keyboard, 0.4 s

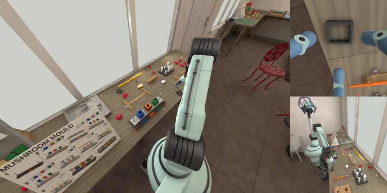R 344 655 630, 0 100 1, -4 -1 100, 70, tips 0 -43 147, 37 21 147, -37 22 147. Base. Camera 725, 0 78 63, 100 0 0

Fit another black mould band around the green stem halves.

> a1 f34 x1
